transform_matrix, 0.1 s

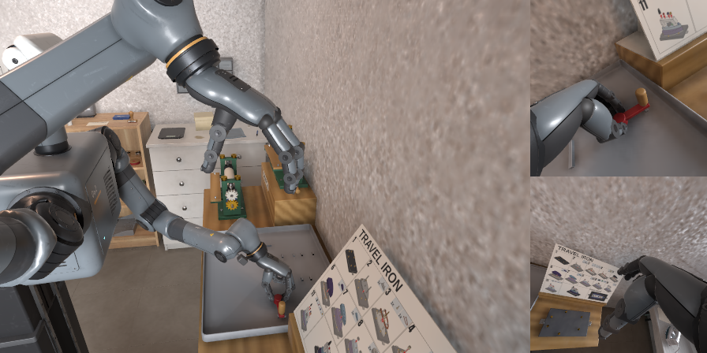R 413 -331 589, 0 0 -100, 91 -42 0, 96, tips 17 -13 122, 29 106 123, 6 107 125, -18 107 121. L 542 -36 27, -5 -26 -97, -98 19 0, 17, tips 16 -30 123, 25 -63 125, 6 -64 124, -13 -40 61. Base. Camera 344 -728 775, 20 88 -44, 98 -22 1
right matrix: 0.423 0.906 -0.003 0.413 0.906 -0.423 0.004 -0.331 0.002 -0.004 -1.000 0.589; gripper: 0.096; thumb: 0.017 -0.013 0.122; index: 0.029 0.106 0.123; middle: 0.006 0.107 0.125; ring: -0.018 0.107 0.121
left matrix: -0.182 -0.982 -0.049 0.542 -0.948 0.189 -0.257 -0.036 0.262 -0.001 -0.965 0.027; gripper: 0.017; thumb: 0.016 -0.030 0.123; index: 0.025 -0.063 0.125; middle: 0.006 -0.064 0.124; ring: -0.013 -0.040 0.061
base: 0.000 0.000 0.000

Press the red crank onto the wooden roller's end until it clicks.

left matrix: -0.183 -0.982 -0.048 0.542 -0.949 0.189 -0.253 -0.034 0.258 0.000 -0.966 0.038; gripper: 0.002; thumb: 0.020 -0.060 0.111; index: 0.024 -0.047 0.119; middle: 0.006 -0.049 0.117; ring: -0.013 -0.041 0.058
